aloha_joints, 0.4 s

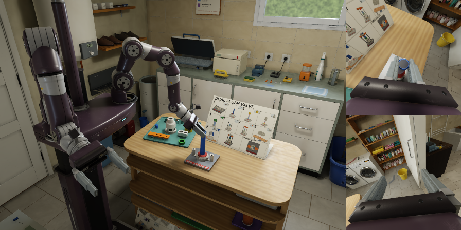R joints 31 -4 43 129 -24 -61 -169, 448 -333 1277, 94 -16 -31, -20 -98 -10, 94. L joints 44 22 75 80 149 45 3, 409 411 1016, 71 18 -68, 26 -97 1, 26. Torso joints 921. Base. Camera 874 -706 1746, -45 77 -45, 86 50 -1
[0.763, 0.390, 1.304, 1.396, 2.607, 0.780, 0.048, 0.28, 0.547, -0.063, 0.747, 2.245, -0.412, -1.061, -2.952, 1.00, 0.921, 0.000, 0.000, 0.000]

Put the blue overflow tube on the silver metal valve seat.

[0.763, 0.411, 1.306, 1.378, 2.610, 0.784, 0.045, 0.18, 0.545, -0.063, 0.747, 2.245, -0.411, -1.061, -2.952, 1.00, 0.921, 0.000, 0.000, 0.000]
